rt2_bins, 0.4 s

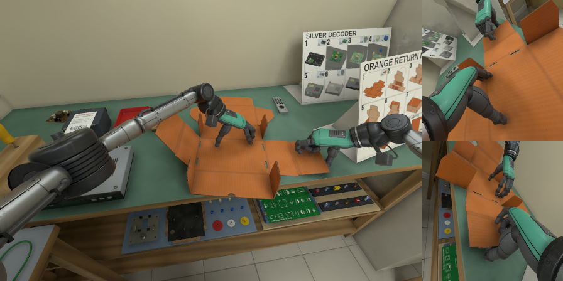R 576 -251 4, 9 18 -98, 37 91 20, 31, tips 16 15 107, 16 78 108, 6 44 75, -10 40 66, -21 39 60. L 619 -9 14, 1 -3 -100, -24 97 -3, 96, tips 15 15 121, 21 -105 125, 4 -108 123, -13 -110 120, -28 -107 100. Base. Head 7 34. Camera 150 11 456, 73 10 -68, 12 -99 -2

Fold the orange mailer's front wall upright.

0 127 148 168 152 119 114 173 128 128 128 128 128 128 128 128 128 128 128 128 128 128 128 128 128 128 128 128 128 0 128 128 128 128 126 127 128 127 128 128 128 128 128 128 128 128 128 128 128 128
